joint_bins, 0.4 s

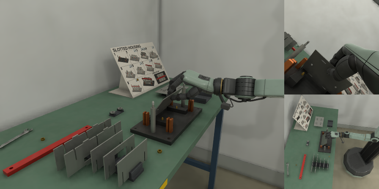R joints 38 -5 85 112 -19 -121, 582 -277 117, 69 -34 -64, 64 -13 76, 0, tips 21 47 147, 27 64 150, 6 61 149, -16 58 144. Torso joints 788. Base. Camera 623 490 390, 10 -94 -33, -100 -10 -2

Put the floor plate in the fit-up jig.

131 122 110 177 114 75 0 128 128 128 128 128 128 128 128 128 128 128 128 128 128 128 128
